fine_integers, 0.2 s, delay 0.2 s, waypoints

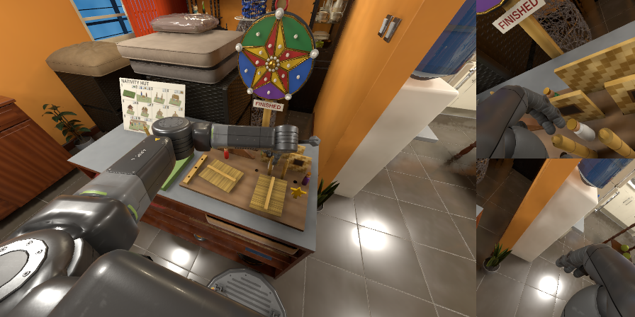R 382 -398 461, 0 0 -100, 98 -17 0, 96, tips 15 -12 123, 21 106 124, 4 106 125, -13 107 122, -28 104 102. L 549 48 127, 3 1 -100, -93 -37 -3, 32, tips 15 -23 125, 24 -70 126, 7 -70 125, -10 -40 66, -21 -39 60. Base. Head 20 46. Camera 74 25 609, 64 24 -73, 34 -94 -1
38235,-39781,46071,24056,20182,29,9600,1494,-1202,12307,2111,10564,12424,394,10633,12532,-1255,10668,12163,-2815,10436,10223,54875,4824,12740,-25844,17424,-280,3183,1509,-2322,12464,2412,-6991,12567,659,-7020,12545,-1026,-3994,6613,-2130,-3930,5955,0,0,0,3494,8042

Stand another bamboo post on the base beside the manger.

38234,-39793,46072,24053,20179,33,9600,1492,-1200,12307,2113,10562,12425,393,10631,12533,-1256,10666,12164,-2816,10434,10224,54879,4821,11556,-25839,17415,-309,3164,1525,-2358,12466,2409,-6900,12566,657,-6940,12540,-1033,-3985,6612,-2164,-3940,5886,6,-31,-1,3478,8031
